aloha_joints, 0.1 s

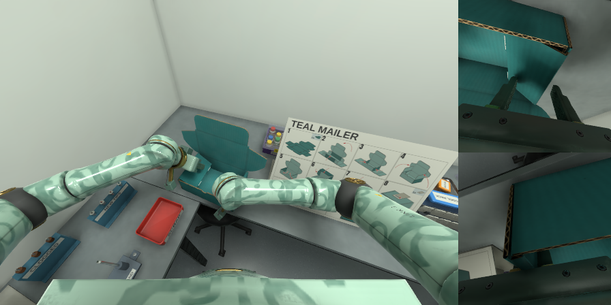R joints 53 15 -88 106 69 -131 158, 399 -46 23, 46 -21 -86, 41 91 0, 9. L joints 51 41 -67 113 62 -85 67, 481 135 73, 46 -21 -86, 41 91 0, 60. Torso joints 392. Base. Head 0 50. Camera 124 0 565, 64 0 -76, 0 -100 0
[0.886, 0.719, -1.172, 1.980, 1.085, -1.480, 1.167, 0.54, 0.931, 0.254, -1.537, 1.854, 1.199, -2.293, 2.760, 0.08, 0.392, 0.000, 0.000, 0.000, 0.000, 0.871]

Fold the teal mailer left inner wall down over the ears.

[0.888, 0.718, -1.172, 1.977, 1.088, -1.481, 1.164, 0.54, 0.926, 0.253, -1.557, 1.846, 1.159, -2.277, 2.755, 0.00, 0.392, 0.000, 0.000, 0.000, 0.000, 0.871]
